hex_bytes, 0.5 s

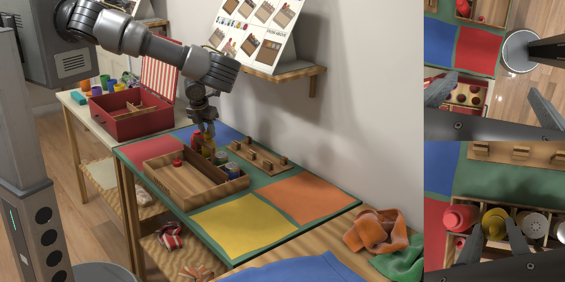R -36 680 1465, 18 95 25, 81 -1 -58, 35. L -357 367 1617, 9 98 -15, -84 0 -54, 110. Base. Camera 842, -1 44 90, 100 3 0

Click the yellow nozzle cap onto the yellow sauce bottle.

7E67FF8678087FE7E7CBF800800800800800800000800800800
